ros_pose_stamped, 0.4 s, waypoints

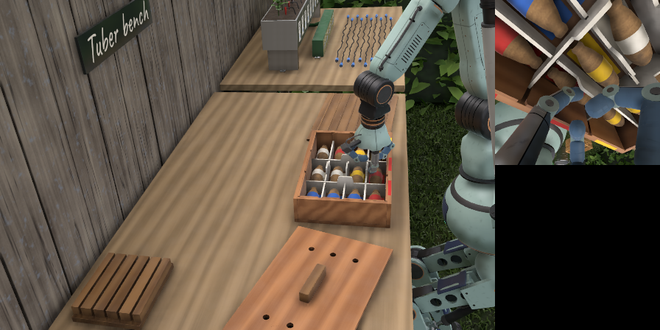R 228 160 64, 2 -14 -99, 42 -90 14, 10, tips 0 1 146, 17 9 109, -16 9 108. Base. Camera -30 1434 846, 38 -77 -50, -91 -40 -9
pose: {position: {x: 0.2277, y: 0.1597, z: 0.0637}, orientation: {x: 0.974, y: 0.217, z: -0.003, w: 0.071}}
gripper: {position: 0.0097}
thumb: {thumb_x: 0.0000, thumb_y: 0.0006, thumb_z: 0.1464}
index: {index_x: 0.0166, index_y: 0.0094, index_z: 0.1085}
middle: {middle_x: -0.0164, middle_y: 0.0092, middle_z: 0.1079}
base: {forward: 0.0000, left: 0.0000, turn_left: 0.000}

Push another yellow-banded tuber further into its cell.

pose: {position: {x: 0.2320, y: 0.1135, z: 0.0806}, orientation: {x: 0.960, y: 0.276, z: -0.003, w: 0.037}}
gripper: {position: 0.0099}
thumb: {thumb_x: 0.0000, thumb_y: 0.0003, thumb_z: 0.1466}
index: {index_x: 0.0170, index_y: 0.0092, index_z: 0.1084}
middle: {middle_x: -0.0166, middle_y: 0.0093, middle_z: 0.1079}
base: {forward: 0.0000, left: 0.0001, turn_left: 0.000}
